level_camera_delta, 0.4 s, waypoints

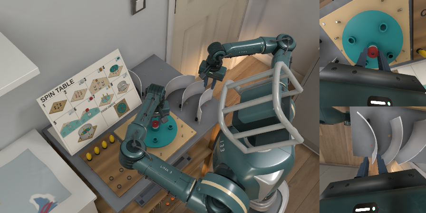R 249 1130 985, 0 100 0, -91 0 42, 24. L 5 1195 819, 0 100 0, -98 0 -19, 29. Base. Camera 1282, 2 80 60, 100 -2 0

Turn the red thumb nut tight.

R500500500500500500500 L500499500500603500471 B500500500
